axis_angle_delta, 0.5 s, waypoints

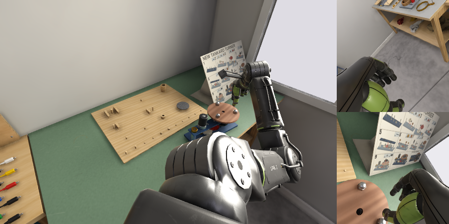R -25 -753 150, -1 -1 -100, 14 -99 0, 17, tips 15 24 124, 16 69 125, 6 44 74, -10 40 66, -21 39 60. L 221 532 284, 1 1 -100, -71 -71 -1, 41, tips 15 -19 124, 21 -75 125, 4 -75 125, -13 -75 121, -28 -76 109. Base. Head -70 40. Camera 47 -80 592, 26 -72 -64, -94 -34 0

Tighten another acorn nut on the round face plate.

right position: 1.8 2.8 -0.1; rotation: 0.00 0.00 1.00 11.3; gripper: 1.3; thumb: 0.0 0.2 0.0; index: 0.0 -0.2 0.0; middle: 0.0 -0.1 0.0; ring: 0.0 0.1 0.0; little: 0.0 0.1 0.0
left position: 0.0 0.0 0.0; gripper: 4.0; thumb: 0.0 0.0 0.0; index: 0.0 0.0 0.0; ring: 0.0 0.0 0.0; little: 0.0 0.0 0.0
base: 0.0 0.0 0.0
